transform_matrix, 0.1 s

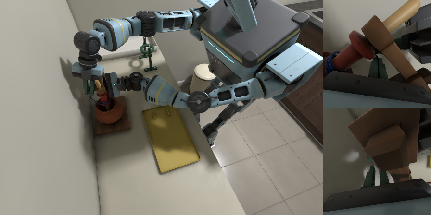R 757 -138 211, 32 24 -91, -86 48 -18, 13. L 744 -168 197, 97 -25 1, -20 -74 64, 2. Base. Camera 716 418 765, -30 -49 -82, -88 48 3
right matrix: -0.393 -0.860 0.325 0.757 -0.845 0.477 0.240 -0.138 -0.362 -0.180 -0.915 0.211; gripper: 0.013
left matrix: 0.156 -0.201 0.967 0.744 0.618 -0.744 -0.254 -0.168 0.771 0.637 0.008 0.197; gripper: 0.002
base: 0.000 0.000 0.000

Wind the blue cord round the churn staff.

right matrix: -0.393 -0.860 0.325 0.757 -0.845 0.477 0.241 -0.142 -0.362 -0.180 -0.915 0.220
left matrix: 0.156 -0.200 0.967 0.741 0.603 -0.757 -0.254 -0.167 0.783 0.623 0.002 0.197; gripper: 0.000
